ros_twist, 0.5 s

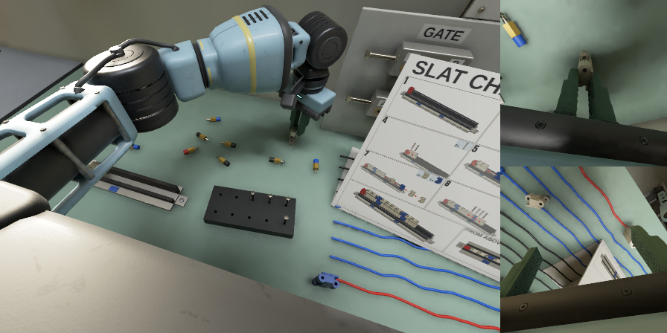R 337 -574 156, 1 1 -100, -86 51 0, 110. L 603 26 49, 0 0 -100, 52 85 0, 13. Base. Head 17 54. Camera 189 22 436, 56 17 -81, 30 -95 0

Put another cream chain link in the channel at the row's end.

right_twist: {linear: {x: 0.000, y: 0.000, z: 0.000}, angular: {x: 0.00, y: 0.00, z: 0.00}}
right_gripper: {position: 0.110}
left_twist: {linear: {x: -0.002, y: 0.000, z: 0.127}, angular: {x: 0.00, y: 0.00, z: 0.00}}
left_gripper: {position: 0.000}
cmd_vel: {linear: {x: 0.000, y: 0.000}, angular: {z: 0.000}}
head: {pan: 0.00, tilt: 0.00}
